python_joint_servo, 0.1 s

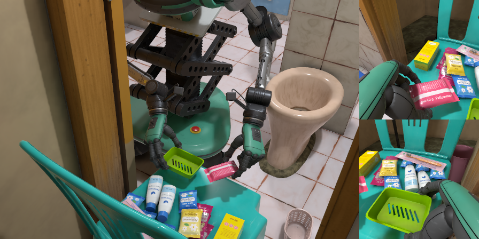R joints 54 -3 -85 76 -13 -49 111, 443 270 458, -1 61 -79, 100 1 -1, 71, tips 15 6 125, 24 93 125, 6 91 125, -10 41 56, -22 41 51. L joints -19 18 32 117 38 -34 41, 416 456 493, 43 -32 -84, -63 -78 -3, 32, tips 15 -13 124, 16 -77 125, 6 -44 63, -10 -41 57, -22 -41 52. Torso joints 46. Camera 1144 752 1260, -66 -43 -61, -56 83 1
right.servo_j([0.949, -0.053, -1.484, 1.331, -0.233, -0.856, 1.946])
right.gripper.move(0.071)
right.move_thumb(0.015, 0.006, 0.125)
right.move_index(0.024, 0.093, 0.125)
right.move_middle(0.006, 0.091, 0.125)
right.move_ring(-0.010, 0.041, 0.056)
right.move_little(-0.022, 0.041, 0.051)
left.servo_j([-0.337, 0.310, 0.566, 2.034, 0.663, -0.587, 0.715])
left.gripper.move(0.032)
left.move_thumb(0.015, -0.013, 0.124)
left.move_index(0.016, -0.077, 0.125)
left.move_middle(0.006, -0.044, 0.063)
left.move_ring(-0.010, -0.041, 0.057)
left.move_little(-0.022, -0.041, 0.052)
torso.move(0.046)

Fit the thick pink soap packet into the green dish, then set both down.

right.servo_j([1.002, -0.035, -1.499, 1.389, -0.145, -0.867, 1.890])
right.gripper.move(0.056)
right.move_thumb(0.016, 0.024, 0.124)
right.move_index(0.023, 0.080, 0.126)
right.move_middle(0.006, 0.082, 0.125)
right.move_ring(-0.010, 0.043, 0.056)
right.move_little(-0.021, 0.041, 0.051)
left.servo_j([-0.403, 0.411, 0.589, 2.133, 0.726, -0.660, 0.678])
left.gripper.move(0.018)
left.move_thumb(0.017, -0.034, 0.121)
left.move_index(0.018, -0.057, 0.121)
left.move_middle(0.006, -0.046, 0.063)
left.move_ring(-0.010, -0.042, 0.056)
left.move_little(-0.022, -0.042, 0.051)
